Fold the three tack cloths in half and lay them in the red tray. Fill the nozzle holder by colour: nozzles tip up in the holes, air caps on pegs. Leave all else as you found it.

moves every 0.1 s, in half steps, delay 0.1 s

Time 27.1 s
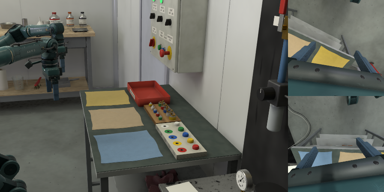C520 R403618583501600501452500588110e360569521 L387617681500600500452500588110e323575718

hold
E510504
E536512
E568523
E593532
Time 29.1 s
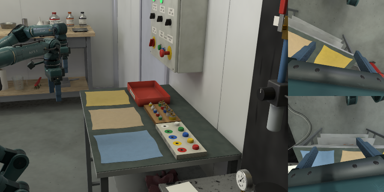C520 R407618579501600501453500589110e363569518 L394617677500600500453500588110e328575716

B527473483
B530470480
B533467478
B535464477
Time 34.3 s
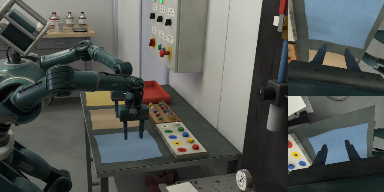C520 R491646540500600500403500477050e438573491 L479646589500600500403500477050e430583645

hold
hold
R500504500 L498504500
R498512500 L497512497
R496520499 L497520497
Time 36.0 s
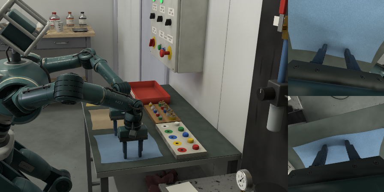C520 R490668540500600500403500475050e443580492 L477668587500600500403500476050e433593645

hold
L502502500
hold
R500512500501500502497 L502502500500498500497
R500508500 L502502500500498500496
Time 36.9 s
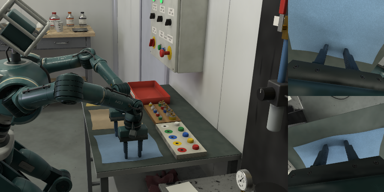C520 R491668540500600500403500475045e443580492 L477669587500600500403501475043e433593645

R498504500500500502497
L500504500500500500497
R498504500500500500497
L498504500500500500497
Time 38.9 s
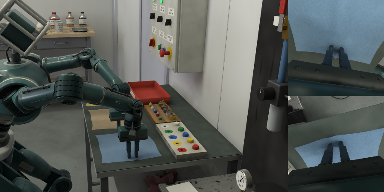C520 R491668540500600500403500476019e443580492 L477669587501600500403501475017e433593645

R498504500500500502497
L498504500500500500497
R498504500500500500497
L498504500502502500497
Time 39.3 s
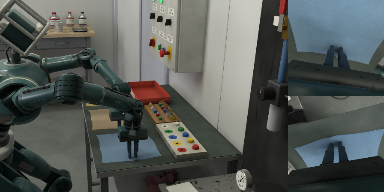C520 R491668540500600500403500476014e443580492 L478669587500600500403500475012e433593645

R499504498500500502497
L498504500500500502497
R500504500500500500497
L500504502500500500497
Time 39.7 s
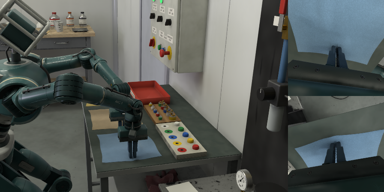C520 R490668540500600500403500476006e443580492 L477669587501600500403501476005e433593645

hold
hold
R500498498500500502540
R500492498500500502540
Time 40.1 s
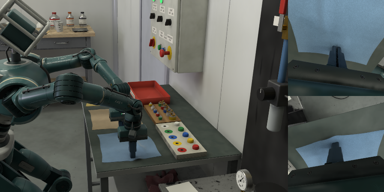C520 R491668540501600500403501476000e443580492 L477669587501600500403501475002e433593645

R502486500500500500540 L498504501501500502508
R501484502500500500540
R499486504500500500533
R498490508
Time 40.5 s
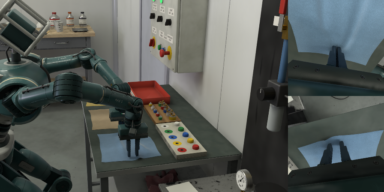C520 R491665540500600500403500476026e442580492 L477669587500600500403500475003e433593644

R497498512
R499506512
R499512506
R500516500
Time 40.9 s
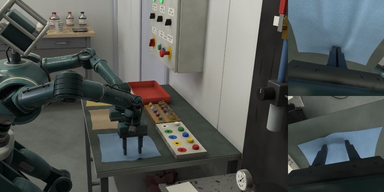C520 R490665542500600500403500476050e443579493 L477669587500600500403500475003e433593644

R500518500
R500516500
hold
hold
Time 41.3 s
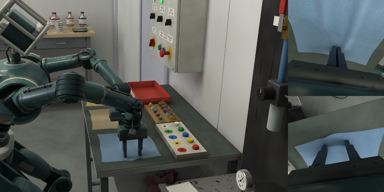C520 R490668543500600500403500476050e444580494 L477669587500600500403500475003e433593644

hold
R500506500500498502497
hold
R498506500500500502497
hold
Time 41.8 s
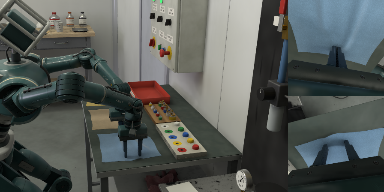C520 R490668543500600500403500475047e444580494 L477669587500600500403500475003e433593644

R498506500500500502497
hold
R496506499500500502497
hold
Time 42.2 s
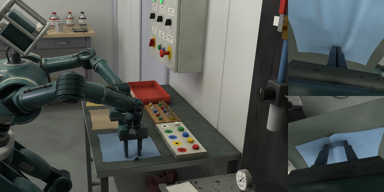C520 R491668543500600500403500476042e444580494 L477669587500600500403500475003e433593644

R496506499500500502497
hold
R499506498501500502497
hold
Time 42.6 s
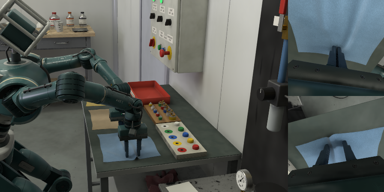C520 R491668543501600500403500476037e444580494 L477669587500600500403500475003e433593644

R497506497500500500497
hold
R498506500500500502497
hold
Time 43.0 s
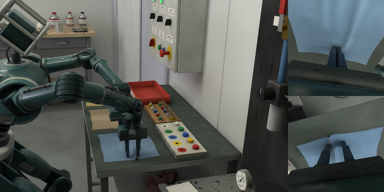C520 R490668543501600500403501476032e443580493 L477669587500600500403500475003e433593644

R499506498500500502497
hold
R499506498500500500497
hold
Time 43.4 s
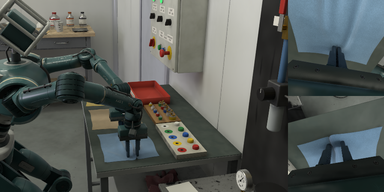C520 R490668543500600500403500476027e444580494 L477669587500600500403500475003e433593644

R498506500500500502497
hold
R499506498500500502497
hold
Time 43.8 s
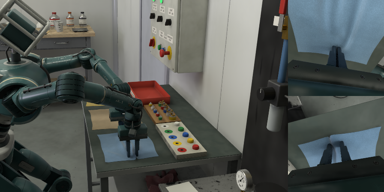C520 R490668543500600500403500476022e444580494 L477669587500600500403500475003e433593644

R499506498500500500497
hold
R498506500500500502497
hold
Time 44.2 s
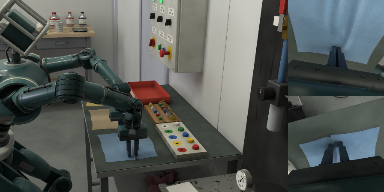C520 R490668543501600500403501475017e444580494 L477669587500600500403500475003e433593644

R499506498500500502497
hold
R497506497500500502497
hold
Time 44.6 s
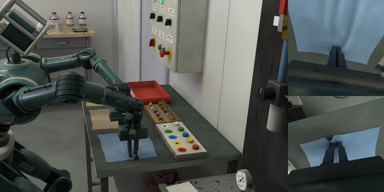C520 R491668543500600500403500475013e444580494 L477669587500600500403500475003e433593644

R496506499500500502497
hold
R496506499500500502497
hold
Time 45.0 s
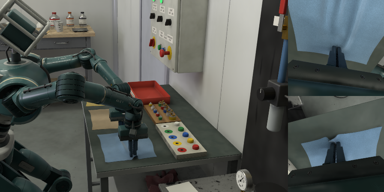C520 R491668543500600500403501475005e444580494 L477669587500600500403500475003e433593644

hold
hold
R495500497 L500498502500500500505
R495494497500500502505 L500490502
R498484500 L500480500
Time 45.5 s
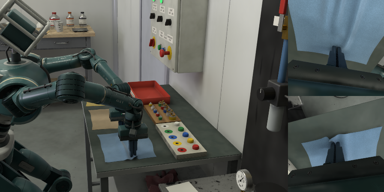C520 R491668543500600500403500475002e444580494 L477669587500600500403500475003e433593645

R500474500 L500472500
R500468500 L500466500
R500464500 L500460500
R500460500 L500458500
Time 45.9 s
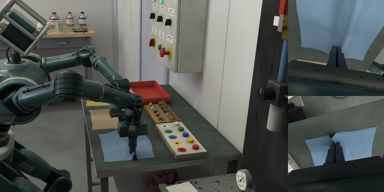C520 R490663542500600500403500475002e442578493 L477663587500600500403500475003e432590645

R500458500 L500458500
R500458500 L500458500
R500458500 L500456500
R500458500 L500456500
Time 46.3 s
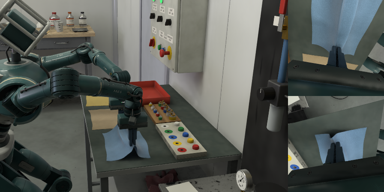C520 R490654542500600500403500475002e440575492 L477654587500600500403500475003e431585646

R500458500 L500458500
R500458500 L500458500
R500458500 L500458500
R500458500 L500460500
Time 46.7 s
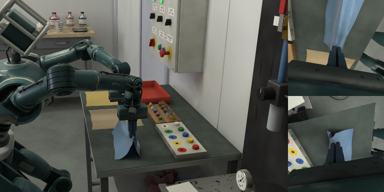C520 R490645542500600500403500475002e438572491 L477645587500600500403500475003e430581645

R498458500 L500460500
R498458500 L500460500
R500458500 L498460500
R500462500 L498466500
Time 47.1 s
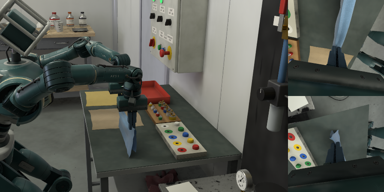C520 R490636542500600500403500475002e436570491 L477636587500600500403500475003e428578645

R498470500 L500472500
R500478500 L500480500
R500484500 L500486500
R500492500 L500494500
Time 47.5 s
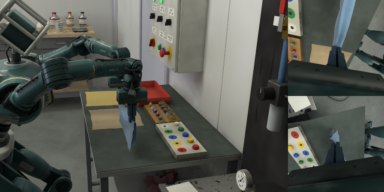C520 R489629542500600500403500475002e434568492 L477630587500600500403500475003e427576644

L500498500
hold
hold
hold
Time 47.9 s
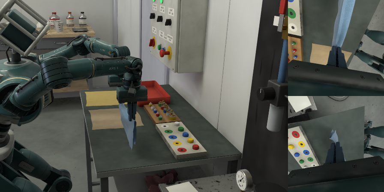C520 R489628542500600500403500475002e434567492 L477629587500600500403500475003e427575644

hold
hold
hold
hold
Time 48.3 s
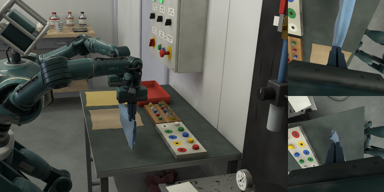C520 R489628542500600500403500475002e434567492 L477629587500600500403500475003e427575644

hold
hold
hold
hold
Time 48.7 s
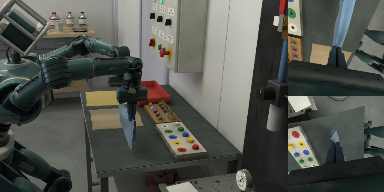C520 R489628542500600500403500475002e434567492 L477629587500600500403500475003e427575644

B500501500
B500504500
B500507500
B500511500
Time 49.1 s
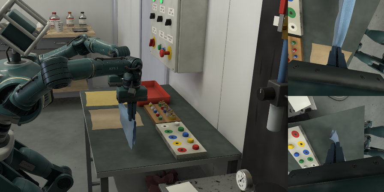C520 R489628543500600500403500475002e434567493 L477629588500600500403500475003e427575644

B501515500
B501518500
B501521501
B501524501
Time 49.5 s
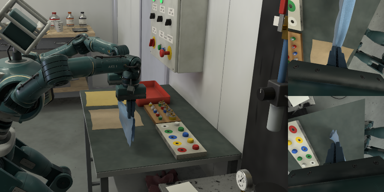C520 R488628550500600500403500475002e433567498 L476629595500600500403500475002e426575650

B501527500
B501530500
B501532500
B502534501
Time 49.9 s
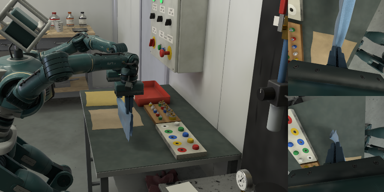C520 R485628562500600500403500475002e431567510 L473629607500600500403500475002e423575661

B502535501
B502537500
B501538500
B501539500
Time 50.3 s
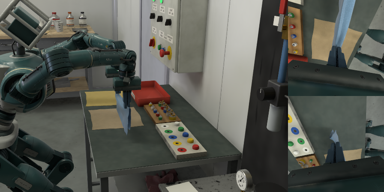C520 R483628577500600500403500475002e428567524 L470629622500600500403500475002e420575676

B502540501
B502540501
B502539501
B502538500
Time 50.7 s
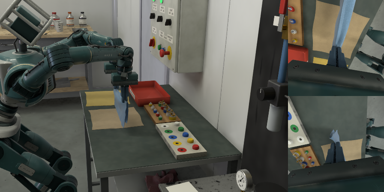C520 R479628594500600500403500475002e425567541 L467629639500600500403500475002e417575693

B502538500
B501537500
B501535501
B501533501
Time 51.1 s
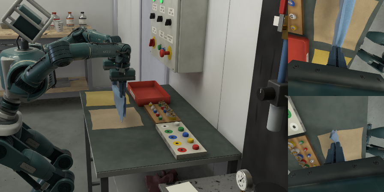C520 R476628610500600500403500475002e421567557 L463629655500600500403500474002e413575709

B502531500
B502528500
B501525500
B501522500
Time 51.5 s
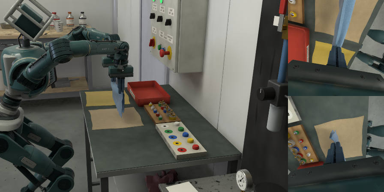C520 R473628622500600500403500474002e419567570 L461629668500600500403500474002e411575722

B501520500
B501517501
B500513501
B500509500
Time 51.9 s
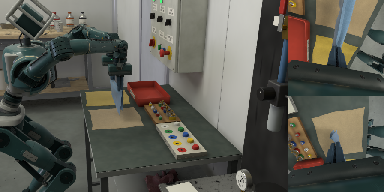C520 R472628631500600500403500474002e417567579 L459629676500600500403500474002e409575731

L501500498 B500505500
hold
hold
hold
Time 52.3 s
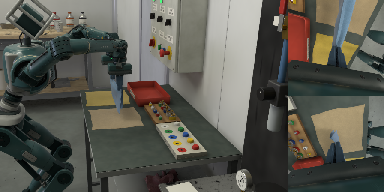C520 R471628632500600500403500474002e417567582 L459629677500600500403500474002e408575733

hold
hold
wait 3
Le509520506
Le516536510
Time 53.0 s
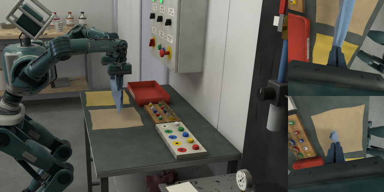C520 R471628632500600500403500474002e417567581 L459629677500600500403500474002e408575733

Le518542511
Le515540506
Le514540504
R501500498501500498500 L502500499501500496500
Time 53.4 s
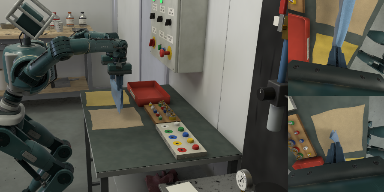C520 R471628632500600500403500474002e417567581 L459629677500600500403500474002e412583735

R501500496502500494500 L503500497502500494500e501510504
R502502492503500488500 L502502494503500488500e501502502
R503504490504500485500 L503504490504500486500
R503504488505500481500 L504504486505500481500
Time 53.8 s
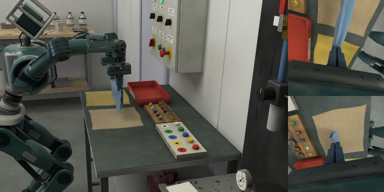C520 R472628631504600501403504474002e415568579 L459629676504600501403505474002e413587736

R504504485506500477500 L504504485506500477500
R505504483507500475500 L504504485507500475500
R504504485507500475500 L504502485507500475500
R504502485507500475500 L502504484507500475500
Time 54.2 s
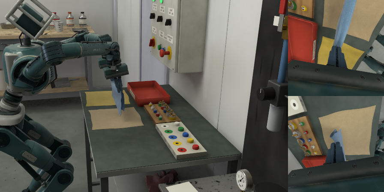C520 R472629628520598505406521475002e409571571 L460630673520598505406521475002e412585736

R504502485507500475500 L502504484507500473500
R504502485507500475500 L505502483507502473500
R505504483507500475500 L505502483507500475500
R505502483507500475500 L505502483507500475500
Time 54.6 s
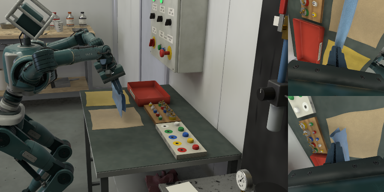C520 R473630625538592510411539476002e403577563 L461631670539592510411540477002e411582734

R504502485507502475500 L504502485507500475500
R504500485507500475500 L504502485507500475500
R502502484507500475500 L504502485507500475500
R502502484507500473500 L503500482507500473500
